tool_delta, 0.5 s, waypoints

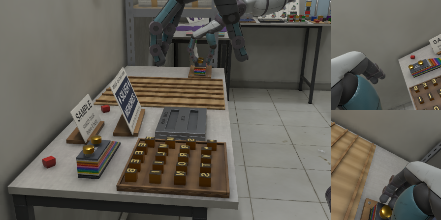R 156 329 1582, -1 100 0, -94 -1 34, 34, tips 21 31 153, 34 85 155, 9 86 155. L 62 124 644, 0 100 0, 100 0 5, 119, tips 22 14 152, 30 -130 154, 6 -130 154. Base. Camera 415, 0 34 94, 100 0 0

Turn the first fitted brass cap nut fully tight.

R498488424500500500517t500490500i500510500m500510500 L500500500500500500500 B501500500
